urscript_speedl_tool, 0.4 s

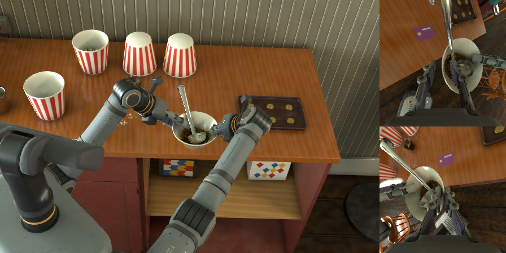R 129 1064 948, -37 77 52, 86 49 -11, 6. L 5 1068 983, 60 76 24, 77 -49 -41, 35. Camera 2125, 3 74 67, 100 -4 0

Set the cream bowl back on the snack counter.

speedl(in_tool([0.000, 0.000, 0.000, 0.00, 0.00, 0.00]), a=5) # right
rq_move(254) # right
speedl(in_tool([0.000, 0.001, 0.000, 0.00, -0.01, 0.00]), a=5) # left
rq_move(255) # left
